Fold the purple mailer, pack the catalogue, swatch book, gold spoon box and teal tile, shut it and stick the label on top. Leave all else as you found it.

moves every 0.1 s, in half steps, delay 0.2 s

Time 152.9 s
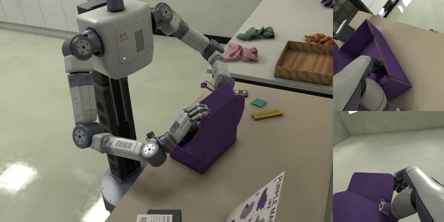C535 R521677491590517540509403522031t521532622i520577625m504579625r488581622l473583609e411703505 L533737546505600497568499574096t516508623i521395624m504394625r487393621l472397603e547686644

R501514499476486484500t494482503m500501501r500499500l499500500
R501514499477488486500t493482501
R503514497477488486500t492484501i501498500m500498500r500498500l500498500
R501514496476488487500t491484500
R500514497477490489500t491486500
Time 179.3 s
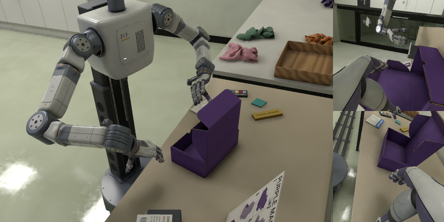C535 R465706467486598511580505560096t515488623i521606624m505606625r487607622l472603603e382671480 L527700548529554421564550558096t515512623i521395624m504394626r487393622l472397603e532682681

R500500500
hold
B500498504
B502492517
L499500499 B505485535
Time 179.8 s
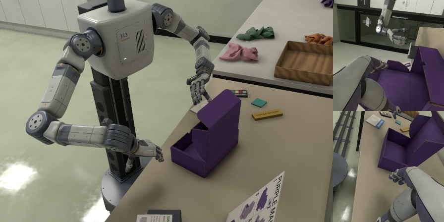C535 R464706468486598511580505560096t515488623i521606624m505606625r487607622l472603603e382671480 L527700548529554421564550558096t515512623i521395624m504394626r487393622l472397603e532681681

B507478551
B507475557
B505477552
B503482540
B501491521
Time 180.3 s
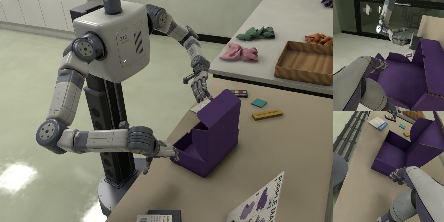C535 R481706465484598509570505571096t515488623i521606624m505606625r487607622l472603603e395671466 L530700554541554426555550567096t515512623i521395624m504394626r487393622l472397603e516682686

hold
hold
hold
hold
hold
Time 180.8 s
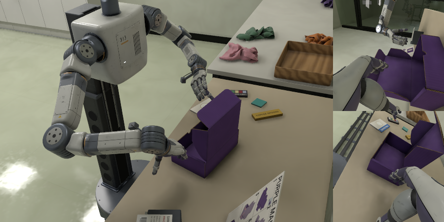C535 R486706466484598508566505575096t515488623i521606624m505606625r487607622l472603603e403671460 L530700557545554429551550570096t515512623i521395624m504394626r487393622l472397603e507682688

L505500511505490511500e463522502
L511502529508478521500e425544501
L514506541512472526500
L512508545513472525500
L510510546513472525500
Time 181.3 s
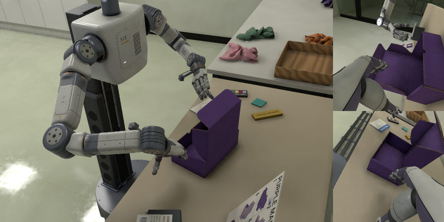C535 R486706465484598508566505575096t515488623i521606624m505606625r487607622l472603603e403671460 L532700561546561435539552576096t515512623i521395624m504394626r487393622l472397603e500686688

L510514546512472526500
L512516545512472526500
L515516542512472526500
L521518541513472525500
L525518539513472525500e471522476
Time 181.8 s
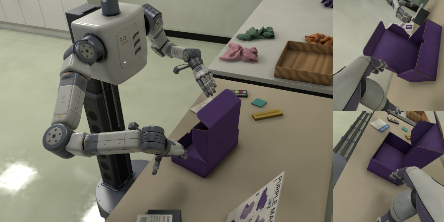C535 R486706465484598508566504575096t515488623i521606624m505606625r487607622l472603603e403671460 L535704574543578454506548588096t515512623i521395624m504394626r487393622l472397603e480693687

L522522538512472526500e475520476
L517524539512474526500e479518478
L510528538513474525500e481514481
L505528537513472525500
L498532534513472525500
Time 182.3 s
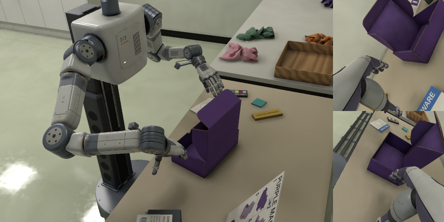C535 R486706465484598508566505575096t515488623i521606624m505606625r487607622l472603603e403671460 L540711585532591473474535590096t515512623i521395624m504394626r487393622l472397603e472698682

L492536531512474526500
L482542528512474526500
L477544524513474525500
L485538514513472525500
L496530505512474523500
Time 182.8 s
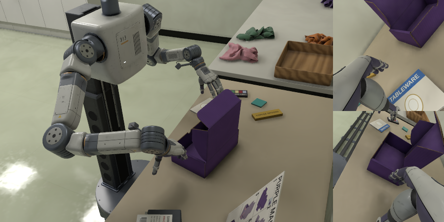C535 R486706465484598508566505575096t515488623i521606624m505606625r487607622l472603603e403671460 L537721594514598490446516583096t515512623i521395624m504394626r487393622l472397603e466702677

L502518499507484515500
hold
hold
hold
hold
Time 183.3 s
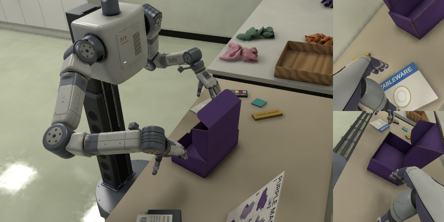C535 R486706465484598508566505575096t515488623i521606624m505606625r487607622l472603603e403671460 L535726595502600498433503574096t515512623i521395624m504394626r487393622l472397603e465706670

hold
L501500502
L501500502
hold
hold
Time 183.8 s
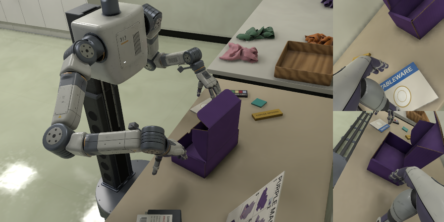C535 R486706465484598508566505575096t515488623i521606624m505606625r487607622l472603603e403671460 L535726596502600498433503575096t515512623i521395624m504394626r487393622l472397603e465706671

hold
Li501499500m501500500r500508501l499500500
Li502499500r501538496l501520506
Lm502500500r502563470l505551498
Li502500500r502555450l507562471
Lr502529453l505542452
Ll502515461
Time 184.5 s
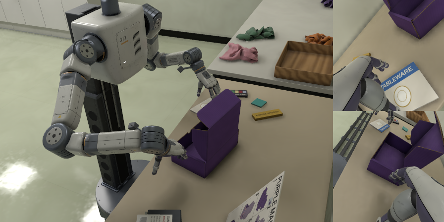C535 R486706465484598508566505575096t515488623i521606624m505606625r487607622l472603603e403671460 L535726596502600498433503575096t515512623i523394624m505394626r488445607l475433608e465705671

Ll500499482
Lr500500498l500500495
L500504500r500499496l500500497
L499510498
L499516498r500500498
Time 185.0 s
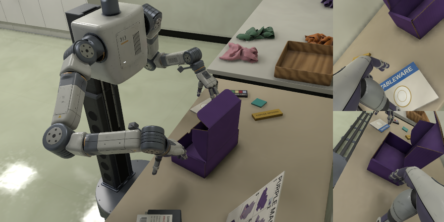C535 R486706465484598508566505575096t515488623i521606624m505606625r487607622l472603603e403671460 L535726596502600498433503575096t515512623i524396625m506394626r490460570l478461562e465705671

L499518498r500500499
L502522496506500506500
L506530491513500513500
L508534490516500514500
L506534494
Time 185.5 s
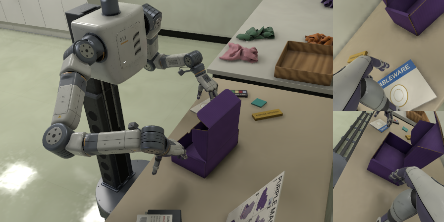C535 R486706465484598508566505575096t515488623i521606624m505606625r487607622l472603603e403671460 L535731595499600500433499575096t515512623i524396625m506394626r490460567l478461560e465706670

L499524503
L490512511
L488508515495500496500
L489514512486500490500e444486519
L492516510485500488500e444486517
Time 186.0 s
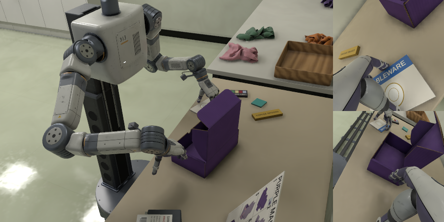C535 R486706465484598508566504575096t515488623i521606624m505606625r487607622l472603603e403671460 L535737595495600505434493574096t515512623i524395625m506392625r490460567l478461560e468707668

Lm500503500e470492509
L499506503499500498500i500499500m501504501
hold
Li500501500m500506500
hold
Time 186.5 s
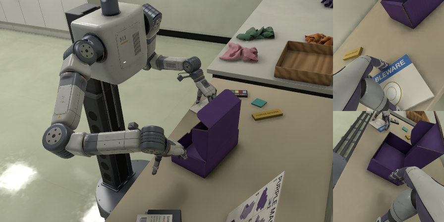C535 R486706465484598508566504575096t515488623i521606624m505606625r487607622l472603603e403671460 L534738596502600498434503575096t515514623i524394624m506393625r490460567l478461560e459705671

Lm500501500
Lt500492502i500506502m500502501r500500499l501500499
Lt500485504i499509503m500505502r500500497l501500497
Lt500479505i499512504m500509502
L500510500i499511503r500500497
L500518500r500500497l501499497
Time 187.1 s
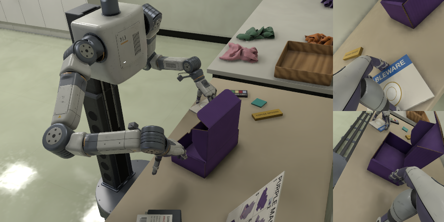C535 R486706465484598508566504575096t515488623i521606624m505606625r487607622l472603603e403671460 L534738596502600498433503575096t515512623i524395625m506395625r490460565l479461558e459705671

L498522501
Lt501480505i500510503r500500497
L499522503r500500497l500500498
hold
Lr500499497l500500498
hold
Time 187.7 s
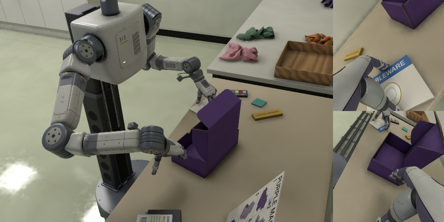C535 R486706465484598508566504575096t515488623i521606624m505606625r487607622l472603603e403671460 L534738596503600497433504574096t514514622i524397625m506397626r490460560l479460554e459705671

hold
L499502503r500499498l500499499
L499482503
L501460502
L499442498m500508500r499499499l500499499
L501430487500498500500
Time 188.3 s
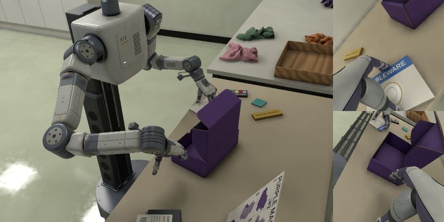C535 R486706465484598508566505575096t515488623i521606624m505606625r487607622l472603603e403671460 L534736596502600498433503575096t515512623i524397625m506396626r490458557l478459552e459705671

L506424472500496500500
L513426442500496500500
L513436416500496500500
L496446401500496500500
L473458398500494500500e542528388
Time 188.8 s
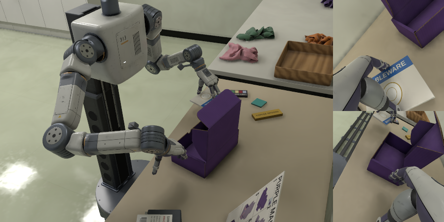C535 R486706465484598508566505575096t515488623i521606624m505606625r487607622l472603603e403671460 L536718588502600498432503573096t515513623i524397625m506396626r490458556l478458551e471709665

L457470406e530516412
L451476415500496500500e536506437
L457484418500496500500e554496451
L467490412498496501500e572490449
L477496404498496501500e584482442
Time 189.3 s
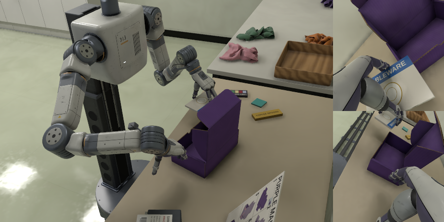C535 R486706465484598508566505575096t515488623i521606624m505606625r487607622l472603603e403671460 L527709563502600498428503570096t515513623i524397625m506396626r490458556l478458551e484714641

L482498398500496500500e583476433
L487500397500496500500e577468427
L491504397498496501500e569464425
L497508398498496501500e540472422
L503510401498496501500e511480420
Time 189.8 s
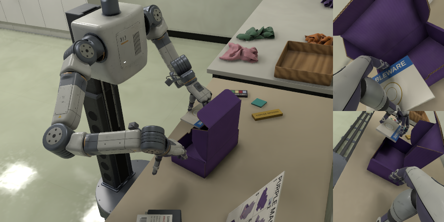C535 R486706465484598508566505575096t515488623i521606624m505606625r487607622l472603603e403671460 L522709537503600499426503567096t515513623i524397625m506396626r490458556l478458551e504709625

L509512414498496501500
L513512435498496501500
L509506466t500482504i499511503r500499500
hold
hold
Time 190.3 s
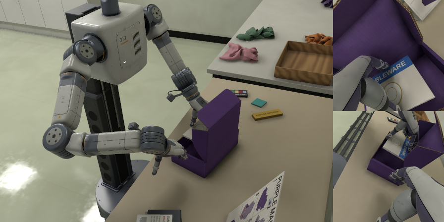C535 R486706465484598508566505575096t515488623i521606624m505606625r487607622l472603603e403671460 L524712516502600499423502564096t515513623i524397625m506396626r490458556l478458551e509704606

hold
L506532494
L509564487
L506578491
L503574498
